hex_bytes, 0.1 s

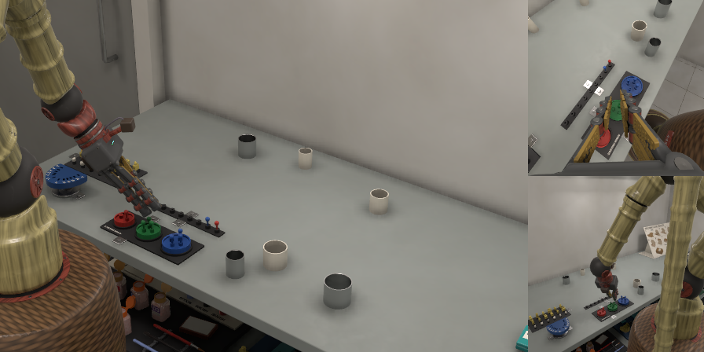R -239 976 1572, 57 82 -4, -5 -1 -100, 17. Base. Camera 1063, 0 50 86, 100 0 0

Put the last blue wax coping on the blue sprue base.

8D17978A87BF809854DE7800800800
